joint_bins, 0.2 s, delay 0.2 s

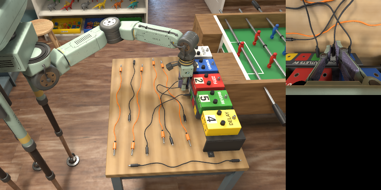R joints -42 98 86 77 -95 -94 -34, 835 28 59, 4 0 -100, 3 100 0, 11. Torso joints 612. Base. Camera 583 -745 843, 5 68 -73, 100 -8 0

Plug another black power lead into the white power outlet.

128 128 128 128 129 129 127 0 128 128 128 128
